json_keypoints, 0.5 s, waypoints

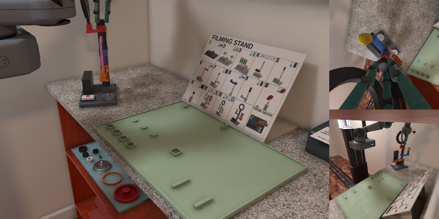R 486 324 1208, -10 5 -99, 89 -44 -11, 31. Camera -2 -810 1386, 52 74 -43, 82 -57 -1
{"arm": {"points": [497.3, 318.5, 1327.7, 463.3, 335.4, 1211.1, 508.5, 313.1, 1205.6]}}

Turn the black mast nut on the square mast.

{"arm": {"points": [498.0, 318.2, 1307.6, 467.8, 333.1, 1190.6, 504.6, 315.1, 1186.1]}}
